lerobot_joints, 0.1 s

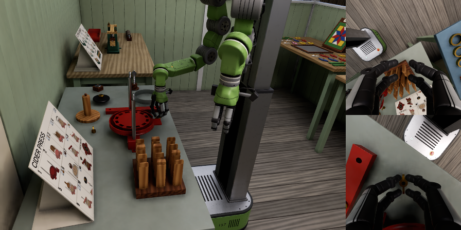R joints -22 -22 31 76 148 102 46, 359 -86 33, 0 0 -100, -55 83 0, 8, tips 18 -11 146, 18 12 147, -18 12 146, -18 -12 146. L joints 62 -26 89 55 107 163 -77, 261 532 325, 0 0 -100, 53 85 0, 22, tips 18 19 146, 18 -19 145, -18 -19 145, -18 19 145. Torso joints 816. Base. Camera 591 1223 765, -20 -85 -48, -98 20 6
{"right_j1.pos": -21.7, "right_j2.pos": -22.2, "right_j3.pos": 31.3, "right_j4.pos": 76.0, "right_j5.pos": 148.1, "right_j6.pos": 102.5, "right_j7.pos": 46.2, "right_grip.pos": 6, "right_thumb_x.pos": 18.4, "right_thumb_y.pos": -11.5, "right_thumb_z.pos": 146.5, "right_index_x.pos": 18.4, "right_index_y.pos": 12.2, "right_index_z.pos": 146.7, "right_middle_x.pos": -18.4, "right_middle_y.pos": 11.6, "right_middle_z.pos": 146.3, "right_ring_x.pos": -18.4, "right_ring_y.pos": -11.6, "right_ring_z.pos": 146.2, "left_j1.pos": 61.9, "left_j2.pos": -26.1, "left_j3.pos": 89.0, "left_j4.pos": 54.9, "left_j5.pos": 107.0, "left_j6.pos": 162.8, "left_j7.pos": -77.2, "left_grip.pos": 17, "left_thumb_x.pos": 18.4, "left_thumb_y.pos": 18.7, "left_thumb_z.pos": 145.9, "left_index_x.pos": 18.4, "left_index_y.pos": -18.8, "left_index_z.pos": 145.4, "left_middle_x.pos": -18.4, "left_middle_y.pos": -18.8, "left_middle_z.pos": 145.4, "left_ring_x.pos": -18.4, "left_ring_y.pos": 18.8, "left_ring_z.pos": 145.4, "t1.pos": 816.5, "forward.pos": 0.0, "left.pos": 0.0, "turn_left.pos": 0.0}

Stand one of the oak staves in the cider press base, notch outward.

{"right_j1.pos": -20.8, "right_j2.pos": -24.4, "right_j3.pos": 34.8, "right_j4.pos": 78.8, "right_j5.pos": 145.4, "right_j6.pos": 108.1, "right_j7.pos": 42.6, "right_grip.pos": 13, "right_thumb_x.pos": 18.4, "right_thumb_y.pos": -18.5, "right_thumb_z.pos": 146.5, "right_index_x.pos": 18.4, "right_index_y.pos": 18.2, "right_index_z.pos": 146.7, "right_middle_x.pos": -18.4, "right_middle_y.pos": 18.6, "right_middle_z.pos": 146.3, "right_ring_x.pos": -18.4, "right_ring_y.pos": -18.6, "right_ring_z.pos": 146.2, "left_j1.pos": 61.9, "left_j2.pos": -26.1, "left_j3.pos": 89.0, "left_j4.pos": 54.9, "left_j5.pos": 107.0, "left_j6.pos": 162.8, "left_j7.pos": -77.2, "left_grip.pos": 9, "left_thumb_x.pos": 18.4, "left_thumb_y.pos": 18.7, "left_thumb_z.pos": 146.9, "left_index_x.pos": 18.4, "left_index_y.pos": -19.9, "left_index_z.pos": 146.4, "left_middle_x.pos": -18.4, "left_middle_y.pos": -19.9, "left_middle_z.pos": 146.4, "left_ring_x.pos": -18.4, "left_ring_y.pos": 19.8, "left_ring_z.pos": 146.4, "t1.pos": 816.5, "forward.pos": -0.1, "left.pos": -0.1, "turn_left.pos": 0.0}
